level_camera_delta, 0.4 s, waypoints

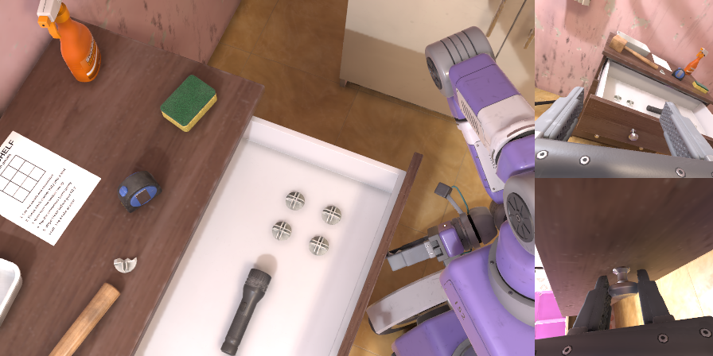R 192 1183 322, -90 34 -27, 19 87 46, 34. L 120 946 -252, -86 18 48, 42 -27 86, 94. Camera 1230, -4 92 38, 100 4 0

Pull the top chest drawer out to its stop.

R509500497500499499520 L501500499500500500500
